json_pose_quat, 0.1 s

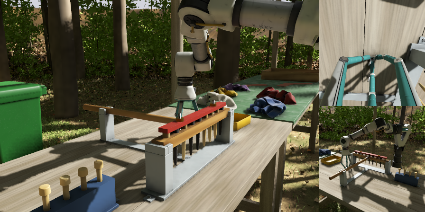R 216 -793 13, 0 0 -100, -22 97 0, 14, tips 0 -12 199, 11 9 201, -11 7 201. Base. Camera 636 206 369, -29 -93 -21, -95 30 -1
{"arm": {"position": [0.216, -0.793, 0.013], "rotation": [0.002, 0.113, -0.994, -0.002], "gripper": 0.014, "thumb": [0.000, -0.012, 0.199], "index": [0.011, 0.009, 0.201], "middle": [-0.011, 0.007, 0.201]}, "base": [0.000, 0.000, 0.000]}

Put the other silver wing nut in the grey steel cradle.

{"arm": {"rotation": [0.002, 0.113, -0.994, -0.003], "gripper": 0.016, "thumb": [0.000, -0.014, 0.199], "index": [0.013, 0.010, 0.200], "middle": [-0.012, 0.008, 0.200]}}
